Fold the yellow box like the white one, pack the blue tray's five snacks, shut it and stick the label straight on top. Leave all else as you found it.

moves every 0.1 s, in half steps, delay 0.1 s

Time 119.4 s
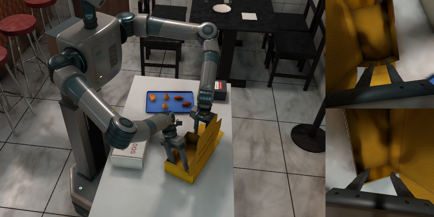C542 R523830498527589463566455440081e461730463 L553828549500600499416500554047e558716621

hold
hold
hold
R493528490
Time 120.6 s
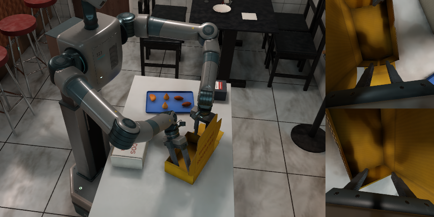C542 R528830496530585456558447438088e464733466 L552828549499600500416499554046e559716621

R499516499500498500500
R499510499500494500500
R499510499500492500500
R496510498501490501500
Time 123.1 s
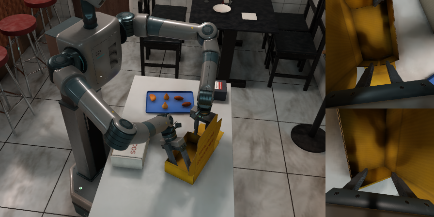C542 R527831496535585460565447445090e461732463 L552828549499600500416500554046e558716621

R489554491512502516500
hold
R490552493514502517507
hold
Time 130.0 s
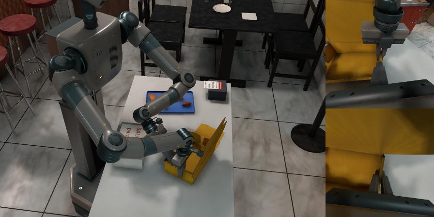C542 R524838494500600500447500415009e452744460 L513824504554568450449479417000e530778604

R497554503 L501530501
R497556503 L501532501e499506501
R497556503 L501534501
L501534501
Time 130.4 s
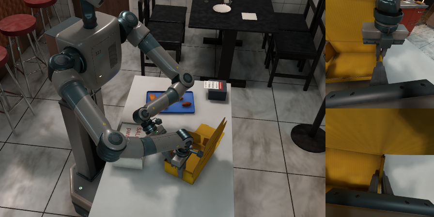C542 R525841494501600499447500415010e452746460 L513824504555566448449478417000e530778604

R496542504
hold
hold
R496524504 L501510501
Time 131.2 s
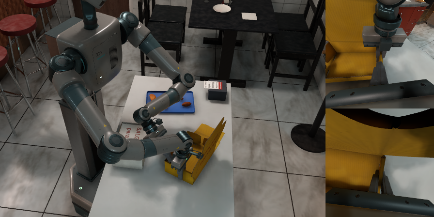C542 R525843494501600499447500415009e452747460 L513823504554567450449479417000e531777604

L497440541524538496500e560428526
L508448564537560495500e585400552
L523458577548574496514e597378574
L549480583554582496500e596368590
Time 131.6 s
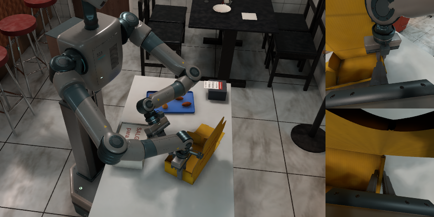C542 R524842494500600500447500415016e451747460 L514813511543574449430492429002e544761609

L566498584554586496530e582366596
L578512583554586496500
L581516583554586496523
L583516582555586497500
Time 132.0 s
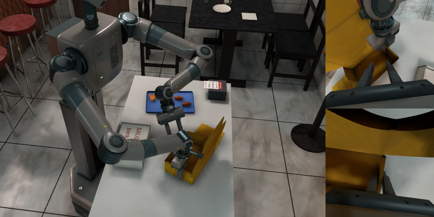C542 R524842494500600500447500415016e451747460 L523812523525587457406510466044e554744621

L583516582555586497500
L584516580554586496500
L583520579552584497500
L582526569544566503500
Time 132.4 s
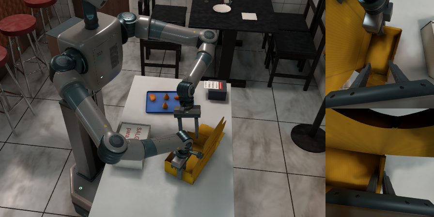C542 R524842494500600500447500415016e451746460 L540816538509598481405514527066e559725629

L579532555532544508500
L564530539521522511500
L545524524511510509500
L522514512
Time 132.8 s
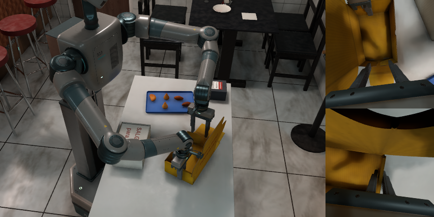C542 R524842494500600500447500415016e451746460 L553821547501600499415502552065e559725629

L508506506501500501500
hold
hold
hold
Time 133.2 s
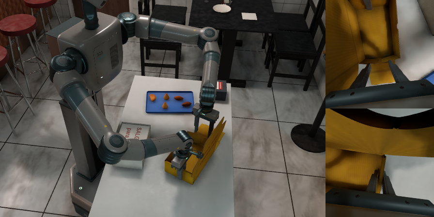C542 R524842495500600500447500415016e451746460 L555822548499600500415500552065e559726629

hold
L497500500
L496500498
hold
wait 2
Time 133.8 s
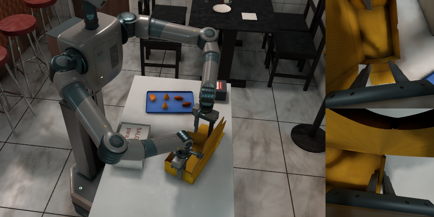C542 R524842494500600500447500415016e451746460 L554822548500600500415500552065e559726628

L499510499
L499520499
L499528499
L500524500500500500491
L499520499
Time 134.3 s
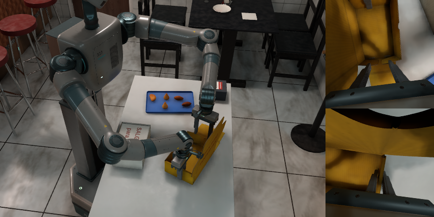C542 R524842494500600500447500415016e451747460 L555825548500600500415500552065e559728628

L497516500500500500496e497506489
L496518498e496508484
L496520498
L494522500
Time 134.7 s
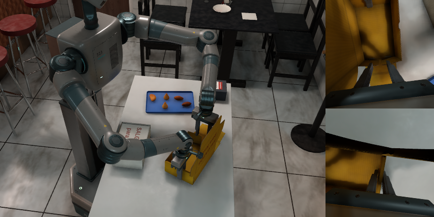C542 R524842495500600500447500415016e452746460 L555827547500600500415500552050e559728626

L496524501500502500500
L496524501
R500500500
hold
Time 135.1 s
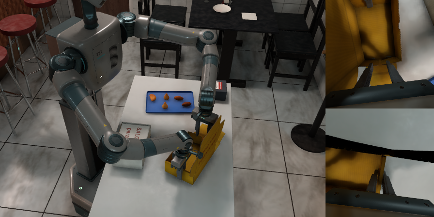C542 R524842495500600500447500415016e452747460 L555827547501600500415501552049e558728626

hold
R500500497500500500484
R499500496
hold
L496520501
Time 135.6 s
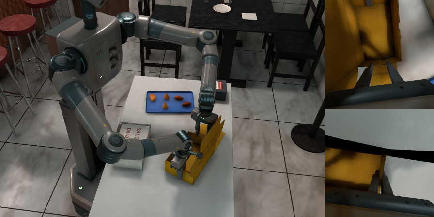C542 R524842495500600500447500415009e451747460 L555827547501600500415501553049e558728626

R497502497 L496506501
R499506499 L496488501
R499508499 L496468501
R497510497 L498450504
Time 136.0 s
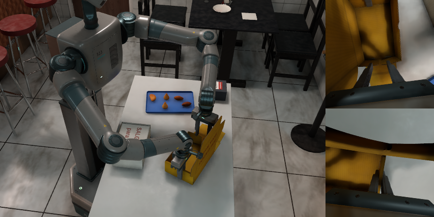C542 R524842494500600500447500415009e451747460 L554827547500600500415500553052e559728626

R496512498 L509438519500498500500
L521440540500496500500
L543470572500494500500
L559502598501494501489e509492588
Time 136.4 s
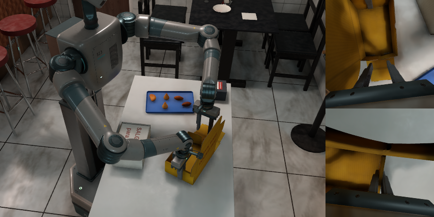C542 R524842494500600500447500415009e451747460 L558816552501600500414501551052e560722634

Re504504504 L570532615501494501500e507508598
L573546618501494501475e500516593
L569562611500494500500e495530588
L561580602500494500500e492540571
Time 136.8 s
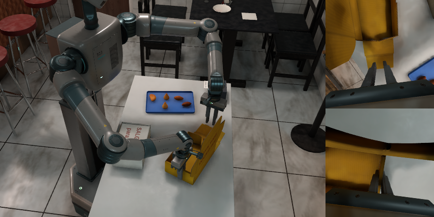C542 R524842494500600500447500415009e451746460 L570823572500600500412500548026e560724651

L551590586500494500500e490546553
L540592569e491548531
L526580542e493544507
L511564517500498497497
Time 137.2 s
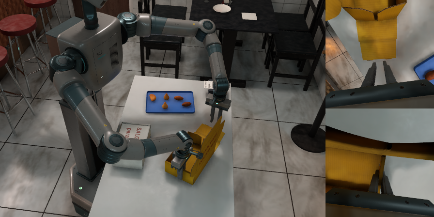C542 R524842494500600500447500415009e451746460 L577837584499600500411499546026e559730658

L500544500
L496530496
L497516497
hold
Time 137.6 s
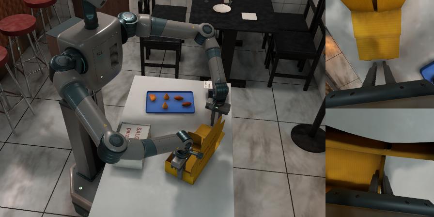C542 R524842494500600500447500415009e451746460 L578845585500600500411500545023e558736657

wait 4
L499498499
hold
hold
L495498491
L489498486
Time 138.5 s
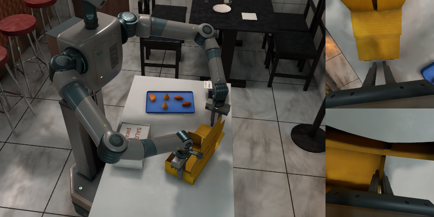C542 R524842494500600500447500415009e451746460 L578846585500600500411500545023e558736657

L485498481
L488498484503498503500
L490496487507498513500
L492494488512498527500
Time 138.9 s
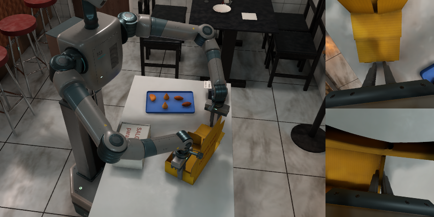C542 R524842494500600499447500415009e452746460 L577846584499600502411498545023e558736654

L492490488516500537500
L492490488517504539500
L495492486512522527500
L498494486502540514500e497506450
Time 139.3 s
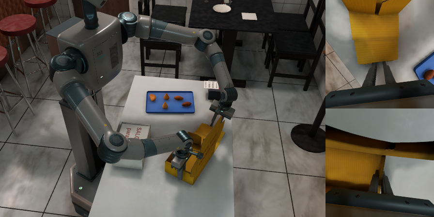C542 R524842494500600499447499415009e452746460 L577844583479597513415475546023e558739643

L496492487481536507500e500496511
L492486488462522503500
L489478488447504506500
L488474487443498507500
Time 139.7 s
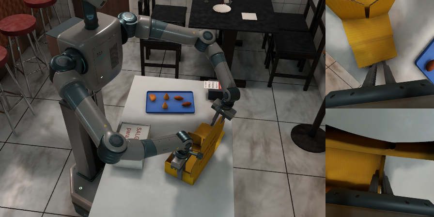C542 R524842493500600499447499415009e451746459 L577843583478598501424482562023e558738650

L488472484443496510500
L488470481443498510500
L486466480449498516500
L484462477457500521500
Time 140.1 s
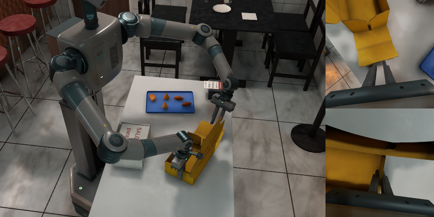C542 R524842493500600499447499415009e451746459 L576839581474593473423497564023e556740665

L482458473468500522500
L478458468478500518500e496506504
L476458465491492505500
L473458462504484496500
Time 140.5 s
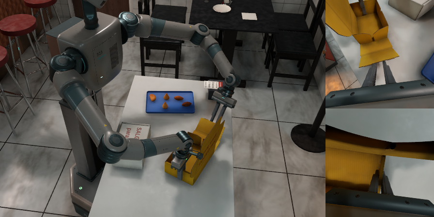C542 R524842493500600499447499415009e451746460 L573831576465583457422500563023e554743672

L473460460517478486500
L474462461527478482500
L482472470523484484500
hold
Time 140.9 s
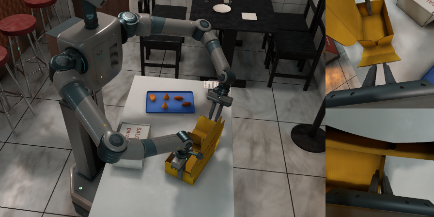C542 R524842493500600499447499415009e451746460 L569826570476589462416500554023e555737671

hold
hold
hold
hold
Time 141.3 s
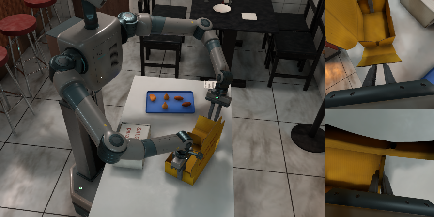C542 R524842493500600499447499415009e451746460 L568825569479591465415500552023e557734668

L492488486516502491503
L484474471532500481517
L474458453540496476500e526436385
L468452445537490478525
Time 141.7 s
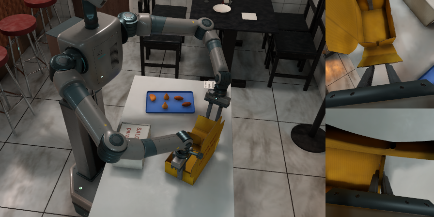C542 R524842494500600499447499415009e451746460 L567822567484595475415500552040e558731664

L464452438524482485500
L459456437513472493525
L455470438507460502500
L452484441508450506519
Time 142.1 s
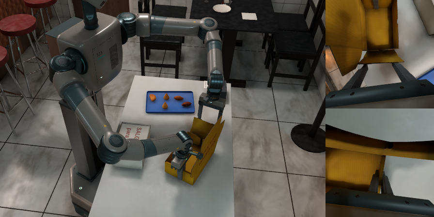C542 R524842494500600500447500415009e452746460 L561815556494599487409500542090e561722647

L451506445512440513500
L451526448516432517500e491520412
L460550463519428520500
L470564476519428523500
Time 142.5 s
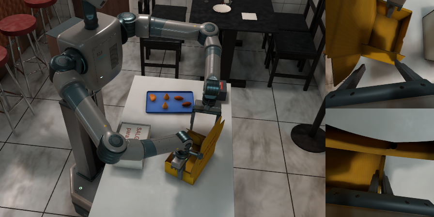C542 R524842494501600500447501415009e451746459 L553816547490599493401491507109e560723635

L479566487512434519500
L485556487505442511487
L491542484501446499500
L496536487503448489477
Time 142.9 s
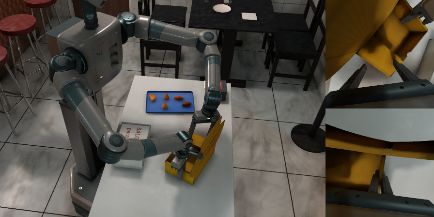C542 R524842494500600500447500415009e451746460 L549827544482598495407481469096e559730628

L500534489506448483500e495504474
L507538493510448482486e493504463
L511540495512450483500
L513546496510452485488
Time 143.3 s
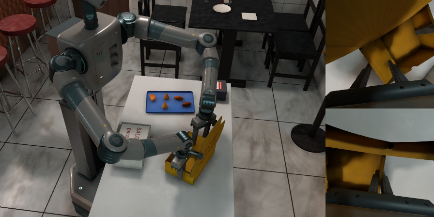C542 R524842494500600500447500415009e452746460 L550832542492600495420491441063e558731625

L516546502510454488500
L514546503507456493486
R497510503 L514532506503462497500
L510518505500470500490
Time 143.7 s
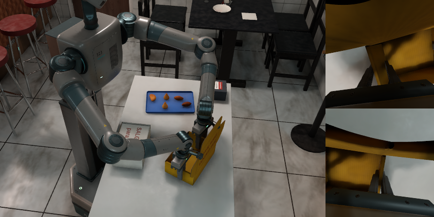C542 R524842494500600500447500415009e452746460 L553840542499600500441500419038e556736619

L514504506499482499500
L513496505500492500492
L515490505
L517486503501498499490
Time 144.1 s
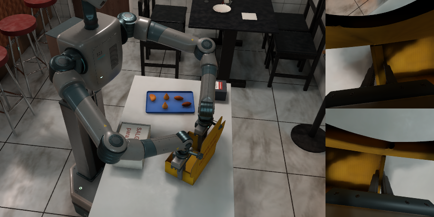C542 R524842494501600500447500415009e451746460 L554840543499600500447499415027e556736620

L513486502500498497490
L510488502500498497490
L507490502500498497490
L504490502501498499490
